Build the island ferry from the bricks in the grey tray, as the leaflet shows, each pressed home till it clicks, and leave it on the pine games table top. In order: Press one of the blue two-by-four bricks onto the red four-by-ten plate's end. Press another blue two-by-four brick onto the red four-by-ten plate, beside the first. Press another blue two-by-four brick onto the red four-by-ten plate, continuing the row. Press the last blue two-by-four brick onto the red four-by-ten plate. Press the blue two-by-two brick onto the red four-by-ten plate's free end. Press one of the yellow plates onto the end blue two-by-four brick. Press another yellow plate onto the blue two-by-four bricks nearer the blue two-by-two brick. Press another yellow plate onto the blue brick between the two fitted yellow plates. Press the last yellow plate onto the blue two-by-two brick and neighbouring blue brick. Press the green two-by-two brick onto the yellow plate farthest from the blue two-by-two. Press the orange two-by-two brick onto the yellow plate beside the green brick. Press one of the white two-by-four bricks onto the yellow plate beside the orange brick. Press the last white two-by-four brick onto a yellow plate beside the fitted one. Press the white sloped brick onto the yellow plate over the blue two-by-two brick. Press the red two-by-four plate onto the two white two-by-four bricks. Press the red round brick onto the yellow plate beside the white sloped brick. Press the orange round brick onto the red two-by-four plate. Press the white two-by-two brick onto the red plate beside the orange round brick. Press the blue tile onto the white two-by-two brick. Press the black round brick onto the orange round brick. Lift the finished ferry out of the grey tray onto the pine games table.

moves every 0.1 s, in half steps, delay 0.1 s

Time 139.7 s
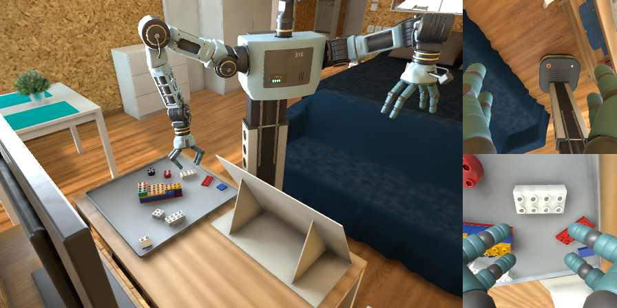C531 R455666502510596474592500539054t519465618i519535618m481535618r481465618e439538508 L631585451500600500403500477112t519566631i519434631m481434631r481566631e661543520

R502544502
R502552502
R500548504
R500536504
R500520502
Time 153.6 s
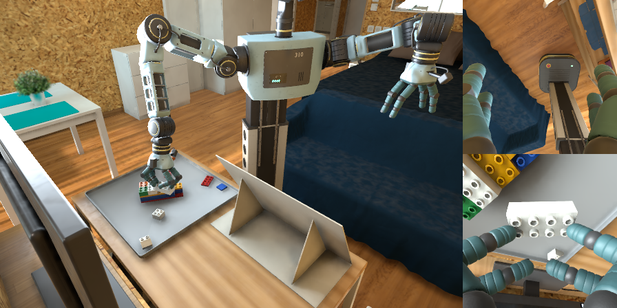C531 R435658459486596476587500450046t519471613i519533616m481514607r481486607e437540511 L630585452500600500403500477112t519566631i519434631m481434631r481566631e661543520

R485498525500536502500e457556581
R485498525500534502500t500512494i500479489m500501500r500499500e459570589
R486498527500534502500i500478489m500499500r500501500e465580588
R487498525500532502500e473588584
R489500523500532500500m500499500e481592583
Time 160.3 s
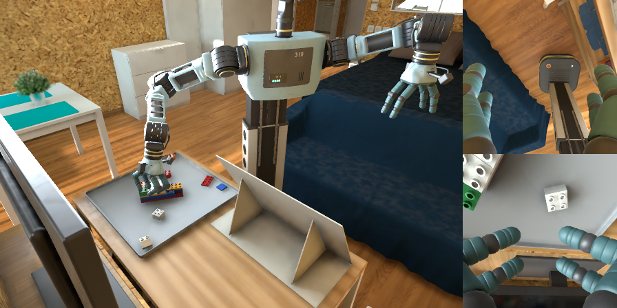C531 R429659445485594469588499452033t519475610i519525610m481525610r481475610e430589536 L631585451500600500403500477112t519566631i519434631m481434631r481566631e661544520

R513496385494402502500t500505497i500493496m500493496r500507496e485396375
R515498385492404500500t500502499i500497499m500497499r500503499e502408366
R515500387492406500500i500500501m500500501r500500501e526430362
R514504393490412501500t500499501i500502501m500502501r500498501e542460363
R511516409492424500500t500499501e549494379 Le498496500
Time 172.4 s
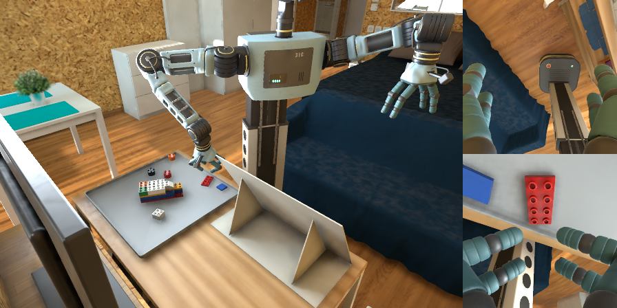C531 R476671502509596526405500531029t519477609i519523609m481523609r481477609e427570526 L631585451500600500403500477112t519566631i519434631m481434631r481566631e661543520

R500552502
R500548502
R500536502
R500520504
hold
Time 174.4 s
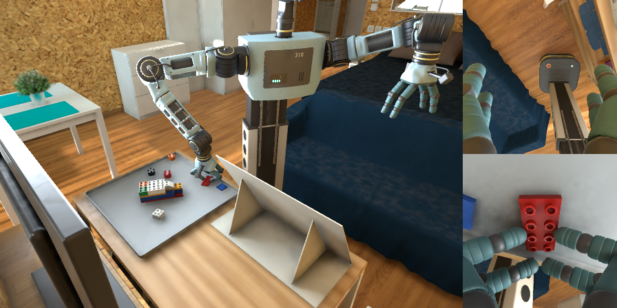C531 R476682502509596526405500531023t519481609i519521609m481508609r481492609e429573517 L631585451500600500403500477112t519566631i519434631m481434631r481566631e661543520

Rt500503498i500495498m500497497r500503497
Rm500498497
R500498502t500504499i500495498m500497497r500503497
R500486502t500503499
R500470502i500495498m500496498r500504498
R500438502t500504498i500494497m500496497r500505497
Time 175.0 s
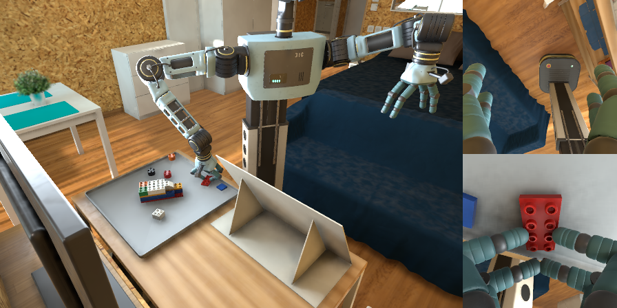C531 R476680502509596526405500531020t519483608i519519608m481506608r481494608e428572519 L631585451500600500403500477112t519566631i519434631m481434631r481566631e661543520

R496412500500504502500i500493497m500495497e492466565 Le500500500
R475402489500518502500t500505497i500493496m500494496r500506496
R451408477500536500500i500492495
R419438459500556500500t500506497i500491495m500493495r500507495
R399468444502570498500i500490494e503490558
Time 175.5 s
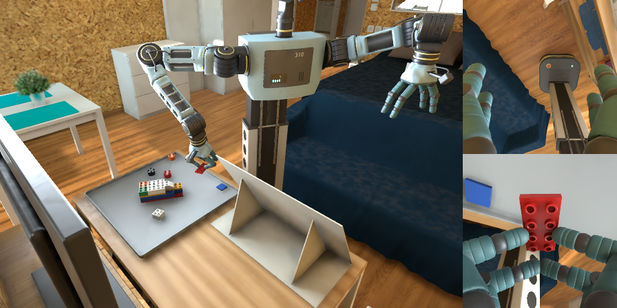C531 R467661497514596523414500552020t519483608i519519609m481506608r481495608e427564537 L631585452500600500403500477112t519566631i519434631m481434631r481566631e661543520

R384490437502578500500t500507496m500492494r500508494e504506530
R380498433500580500500i500489493
R382500437500578500500i500488492m500491493r500509493
R390498440498574502500t500508495
R407502449498562502500i500487492m500490492r500510492
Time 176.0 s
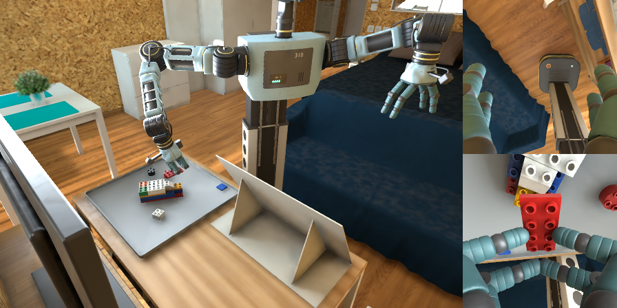C531 R442661483525596512457500590020t519483609i519519609m481505608r481495608e427565540 L631585451500600500403500477112t519566631i519434631m481434631r481566631e661543520

R425508458498550502500
R448512471498534502500e497514484
R467512482498522502500
R484508493498512502500
Ri500488492m500492493r500509493
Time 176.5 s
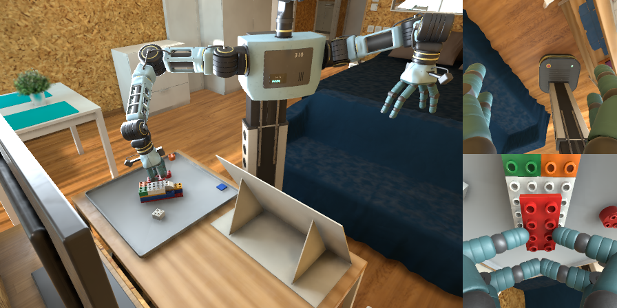C531 R433663477527596506477500597020t519483609i519519609m481505608r481495608e427567537 L630585451500600500403500477112t519566631i519434631m481434631r481566631e661543520

R500500502t500505497i500492495m500495496r500505496
Rt500504498i500493496m500496497r500504497
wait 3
R502498504
hold
hold
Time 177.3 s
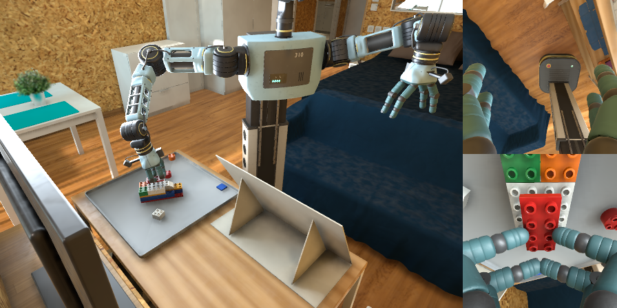C531 R433663477527596506477501597020t519483609i519519609m481506608r481494608e427567537 L631585451500600500403500477112t519566631i519434631m481434631r481566631e661543520

hold
R502506502500500502500
R502516500
R502522500502502502500
R500520500
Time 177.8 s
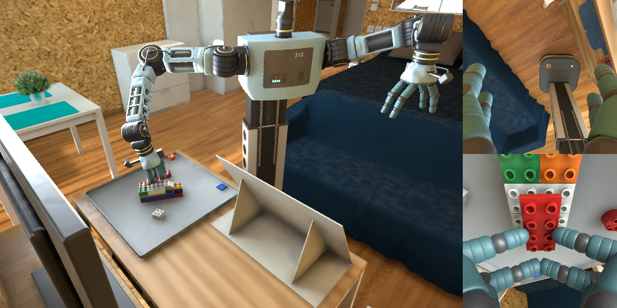C531 R433665477526596506477500597020t519483609i519519609m481506608r481494608e427568536 L631585451500600500403500477112t519566631i519434631m481434631r481566631e661543520

R500512502500500502500
hold
hold
hold
hold
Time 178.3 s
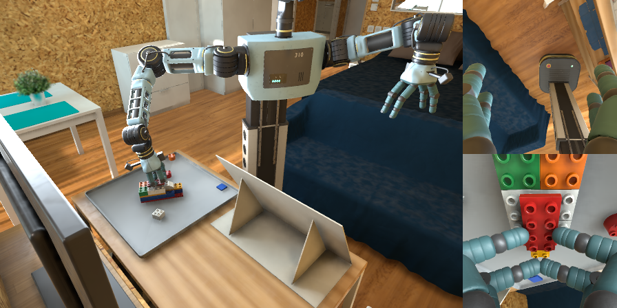C531 R433667477525597506477500597020t519483609i519519609m481506608r481494608e427568535 L631585451500600500403500477112t519566631i519434631m481434631r481566631e661543520

hold
R502500500
hold
R502500502
R500502502
R502506502
R502512502
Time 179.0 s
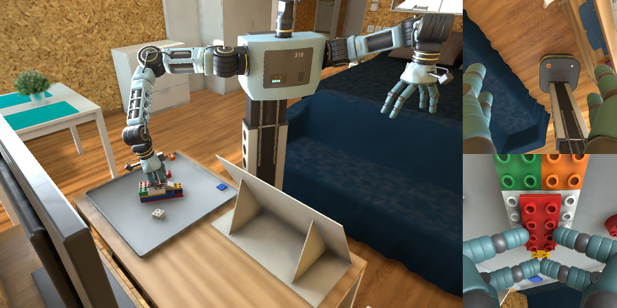C531 R433668477525597506478500597020t519483609i519519609m481506608r481494608e427568534 L631585451500600500403500477112t519566631i519434631m481434631r481566631e661543520

R502518504
R504524504i500492495m500494496r500506496
R504528504t500505498i500490495m500493495r500507495
Rt500507497m500492494r500508494
R502520504t500507497i500488495m500491493r500509493
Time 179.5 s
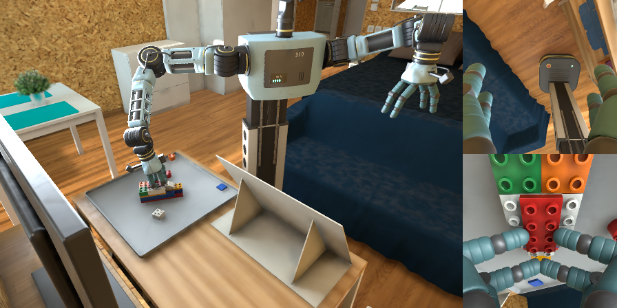C531 R433669477524597505478500597020t519483607i519520607m481505608r481495608e427568532 L631585452500600500403500477112t519566631i519434631m481434631r481566631e661543520

Rt500508497i500487494m500490492r500510492
Ri500486494
hold
R502518504t500506498i500489496m500492494r500508494
R500508504t500502499i500496499m500497498r500503498
R500500504t500499500i500501500m500501500r500499500
R500494504t500497500i500503501m500503500r500497500
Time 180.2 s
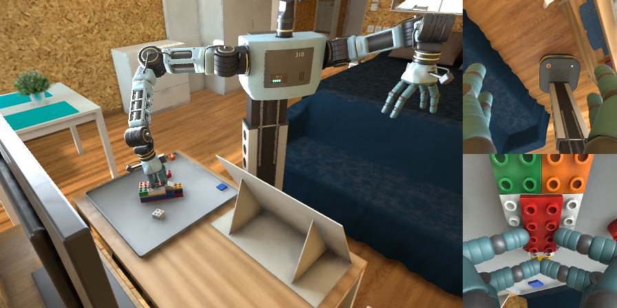C531 R433669477524597506478500597021t519483607i519520607m481507608r481493609e427568533 L631585451500600500403500477112t519566631i519434631m481434631r481566631e661543520

R500492504t500495501i500504502m500505500r500495500
R500490504t500493502i500507504m500515500r500485500
R502486502t500496501i500504502r500486500
R502480502t500499501i500501500m500511500r500489500
R502472504i500498499m500505500
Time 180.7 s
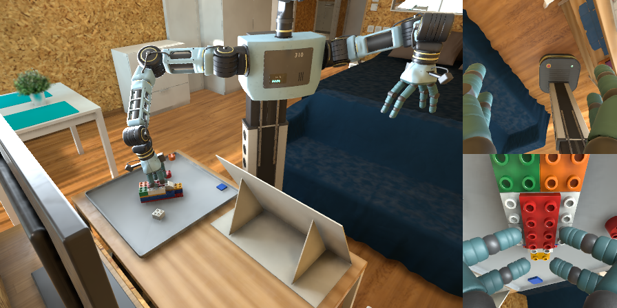C531 R433667477525597506478500597032t519476608i519525609m481521609r481479609e427568534 L631585452500600500403500477112t519566631i519434631m481434631r481566631e661543520

R503456522500502500500e502494542
R506446542500506498500
R511454578500508498500i500499500
R514476605500512498500
R517498619500512498500e530472598
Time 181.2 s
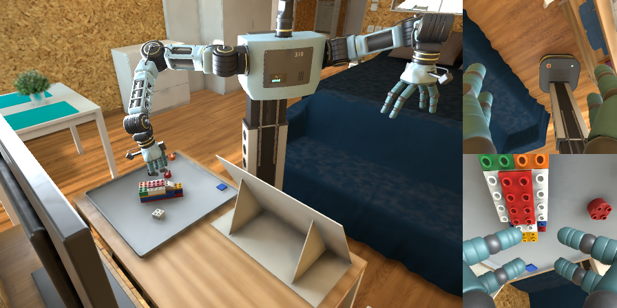C531 R434659490525597504483500598030t519477609i519523609m481523609r481477609e429563549 L631585452500600500403500477112t519566631i519434631m481434631r481566631e661543520

R517512617502512496500
R514528595502510496500
R510540572
R507540546500504498500
R504530526500502500500
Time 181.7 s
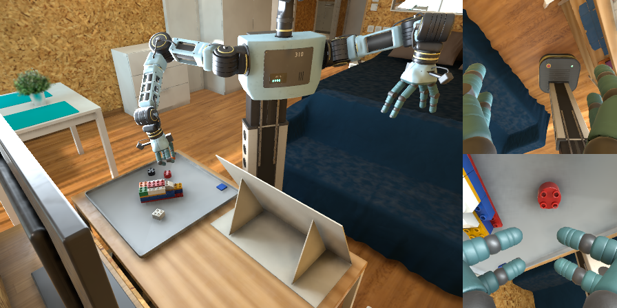C531 R437665507528596503488500599029t519477609i519523609m481523609r481477609e433561560 L631585451500600500403500477112t519566631i519434631m481434631r481566631e661543520

R501516512
hold
hold
hold
R502512504
R502526504e493514488
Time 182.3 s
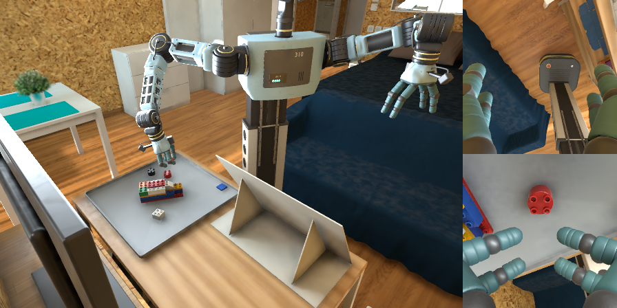C531 R437667508527596503489500599030t519477609i519523609m481523609r481477609e433561560 L631585451500600500403500477112t519566631i519434631m481434631r481566631e661543520

R500544504e491528484
R500554502
R500550502
R500538502
hold
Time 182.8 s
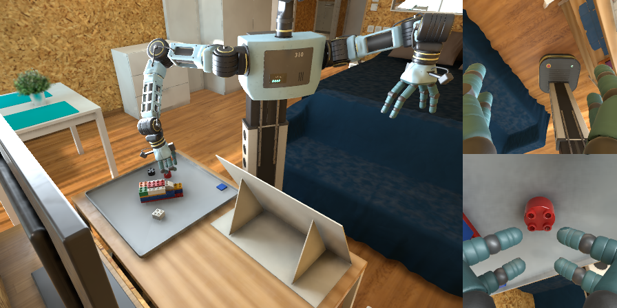C531 R437677508528596503489500599029t519477609i519523609m481523609r481477609e431567556 L631585451500600500403500477112t519566631i519434631m481434631r481566631e661543520

R500508502
hold
hold
hold
Rt500505500i500495500m500495500r500505500
hold
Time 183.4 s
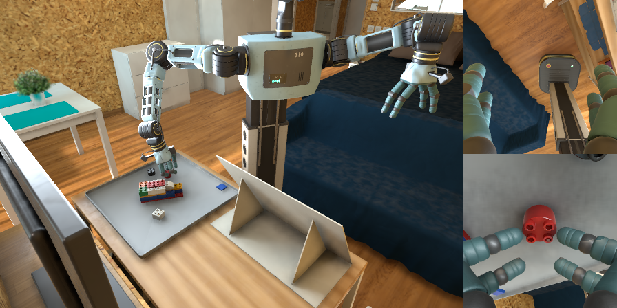C531 R437679508527596503489500599025t519480609i519521609m481520609r481479609e431567555 L631585451500600500403500477112t519566631i519434631m481434631r481566631e661543520

Rt500505500r500505500
Rt500499500i500501500m500495500r500505500
Rr500505500
Rm500496500r500505500
Rm500495500r500505500
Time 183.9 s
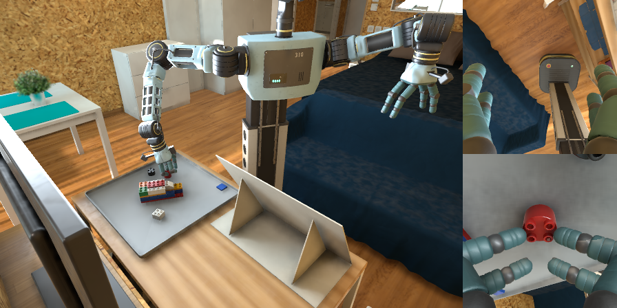C531 R437679508527596503489500599024t519480609i519521609m481515609r481486609e431567555 L631585451500600500403500477112t519566631i519434631m481434631r481566631e661543520

Rr500505500
Rm500496500r500505500
Rm500496500r500505500
Rm500496500r500505500
Rm500496500r500504500
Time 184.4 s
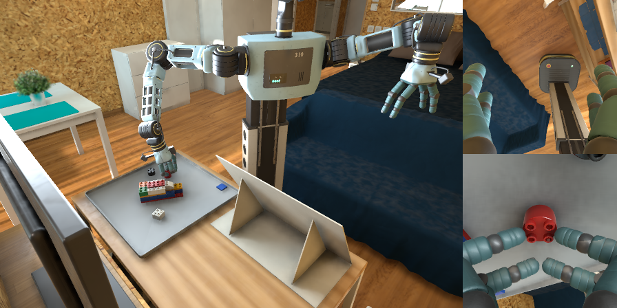C531 R437679508527596503489500599025t519480609i519521609m481509609r481493609e431567555 L631585451500600500403500477112t519566631i519434631m481434631r481566631e661543520

Rm500496500
Rt500502499i500497499m500498498r500502498
Rt500506497i500491496m500494495r500507495
Rt500504498i500493497m500495496r500505496
R502496502i500497499m500497498r500504498
R502486502i500496498m500496497r500504497
R502470502t500503499i500495498m500495497r500505497
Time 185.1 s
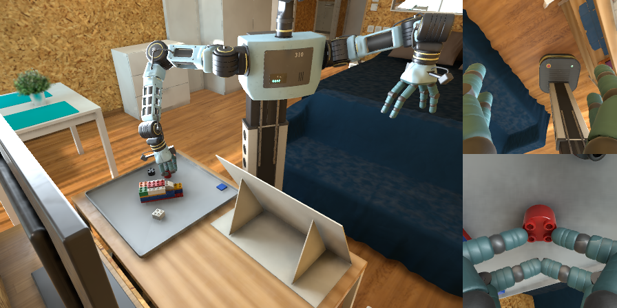C531 R437678508527596503489500599020t519482608i519518608m481507608r481495608e431567555 L631585451500600500403500477112t519566631i519434631m481434631r481566631e661543520

R502442502
R506418494e518466537
R522414467500496500500t500504498i500494497m500494496r500506496
R540428436500492500500t500505497i500493495m500493495r500507494
R557456409502488498500i500492495m500492494r500508494
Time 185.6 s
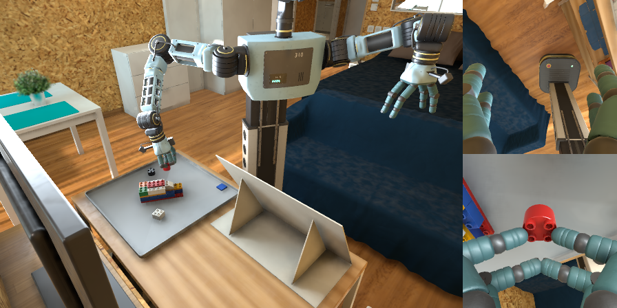C531 R439664505527596503488500599020t519482608i519518608m481507608r481495608e433561559 L631585452500600500403500477112t519566631i519434631m481434631r481566631e661543520

R564480396502486498500t500506497i500491495m500491494r500509494e469518422
R560500402500488498500e473530413
R551508419498490500500t500503499i500495497m500495497r500505497e479526423
R535512446498492500500t500504498i500493496m500494496r500506496
R524508467t500505497i500492495m500493495r500507494
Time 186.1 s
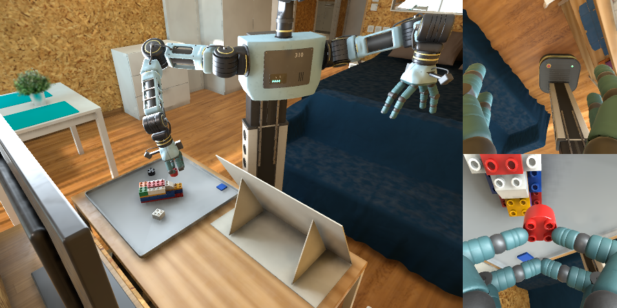C531 R451662485527596506479499598020t519482608i519518609m481506609r481495609e428565543 L630585451500600500403500477112t519566631i519434631m481434631r481566631e661543520

R513506485t500504498i500493496r500506495
Rt500503498i500494497m500495496r500505496
hold
R500500502
hold
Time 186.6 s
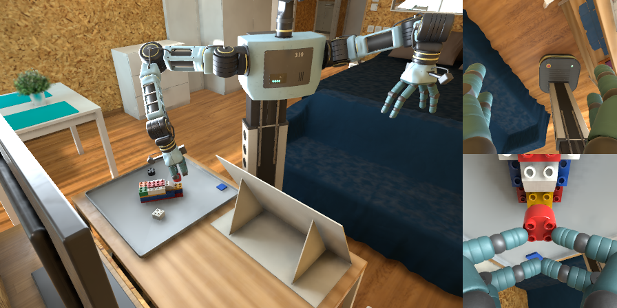C531 R453663482527596506478500597020t519482608i519518609m481507609r481495609e427566540 L631585451500600500403500477112t519566631i519434631m481434631r481566631e661543520

R500502504
R500510504
R500522504500498500500
R500528502
R498526502
R498518502
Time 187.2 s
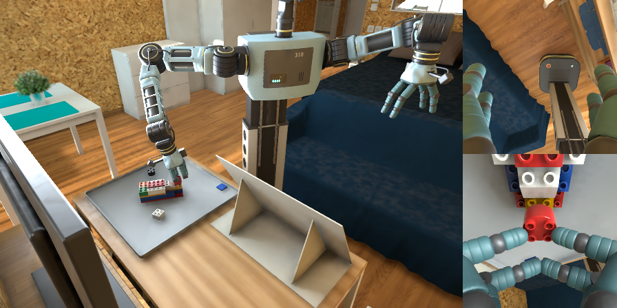C531 R452668482527596507477500597020t519482608i519518609m481507609r481495609e427566537 L631585451500600500403500477112t519566631i519434631m481434631r481566631e661543520

hold
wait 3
R502500502
hold
R502502502
R502502502
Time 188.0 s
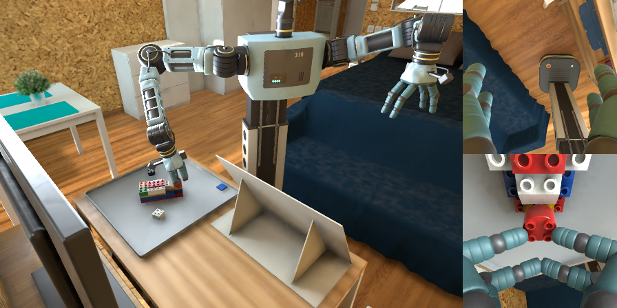C531 R452669482527596507477500597020t519482608i519518609m481507609r481495609e427567536 L631585451500600500403500477112t519566631i519434631m481434631r481566631e661543520

R500506502
R502510502
R502514502
R502518502t500504498i500493496m500494495r500506495
R502518502t500505498i500492495m500492494r500508494
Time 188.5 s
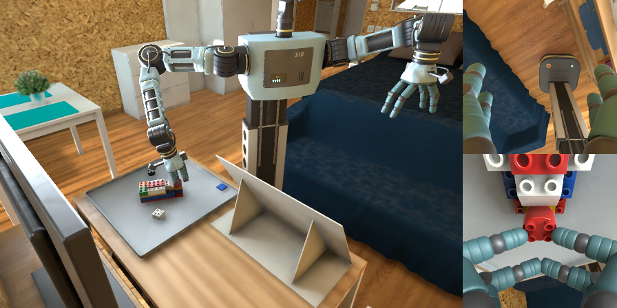C531 R452671482526596506477500597020t519482608i519518608m481507608r481495609e427567534 L631585452500600500403500477112t519566631i519434631m481434631r481566631e661543520

R502516502t500506498i500491495m500491494r500509493
Rt500507497i500490495m500490493r500510492
Ri500488494m500489492r500511491
Rt500508497m500489491
hold
R502512502t500506497i500490495m500492493r500508493
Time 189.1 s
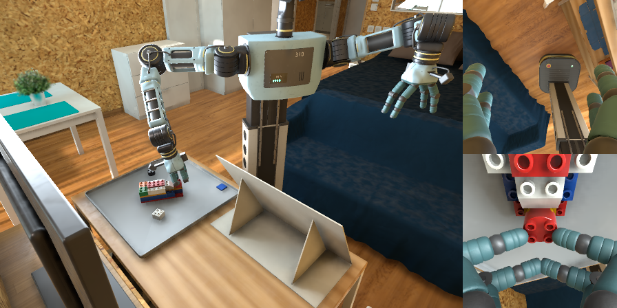C531 R452671482525597506477500597020t519482607i519519607m481506608r481496609e427567534 L631585452500600500403500477112t519566631i519434631m481434631r481566631e661543520

R500506502t500502499i500497499m500497498r500503498
R500502502t500499500i500501500m500501500r500499500
R500498502t500496500i500503500m500503500r500497500
R500494502t500495501i500504501m500505500r500495500
R500492502t500493503i500507504m500515500r500484500
R500488504t500497501i500505503r500485500
